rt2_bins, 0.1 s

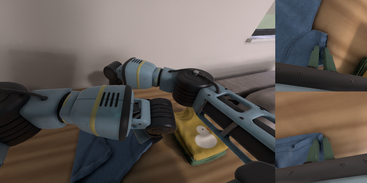R 645 -24 775, 3 1 -100, 0 -100 -1, 12. L 418 -109 777, 27 2 -96, 25 -97 5, 12. Base. Head -16 38. Camera 242 -23 1165, 76 -21 -62, -27 -96 0

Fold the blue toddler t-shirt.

0 128 129 128 128 129 128 236 128 129 128 128 127 128 237 128 128 128 128 128
